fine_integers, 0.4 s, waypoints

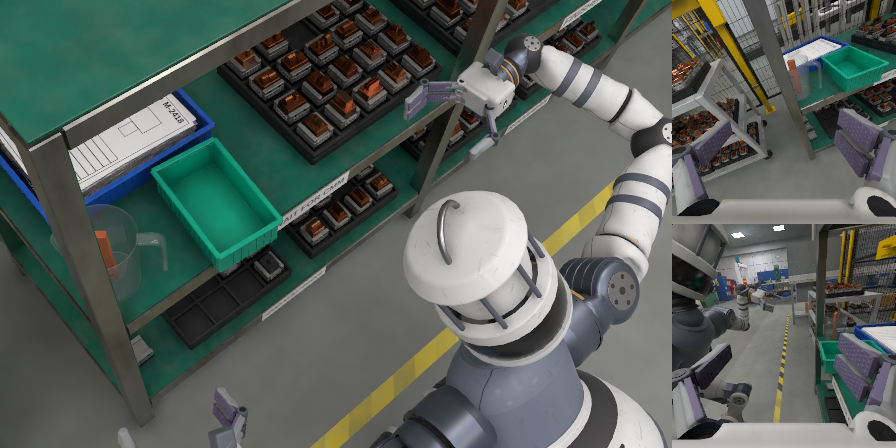R 438 -193 808, -7 99 -9, 99 6 -11, 120. L 356 385 763, 91 -10 -41, -24 -92 -31, 120. Camera 95 493 1737, 30 -41 -86, -67 -73 12
43833,-19295,80773,-12746,-12223,-10358,11997,35561,38514,76301,-24735,5757,-16277,11999

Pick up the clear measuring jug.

43625,-19336,77324,-12689,-12288,-10403,12000,35486,38484,72799,-24651,5770,-16370,12000
